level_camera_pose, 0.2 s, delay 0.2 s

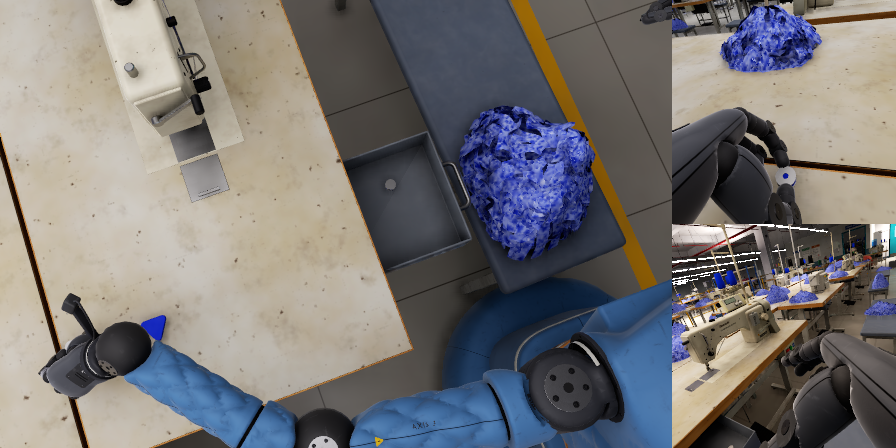R 462 804 383, -71 61 -35, -52 -12 84, 96, tips 17 -13 122, 29 106 124, 6 107 125, -18 107 121. L -422 1054 -12, -29 89 35, 66 -7 75, 8, tips 18 -28 108, 25 -60 110, 6 -44 67, -13 -41 59. Camera 1858, 0 98 18, 100 0 0
R615701346429561465448488584096t500500500i500500500m500500500r500500500 L395763247471589535566493575008t500500500i500500500m500500500r500500500

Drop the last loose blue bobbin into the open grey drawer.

L401762253470588537567492574004t501498499i500504498
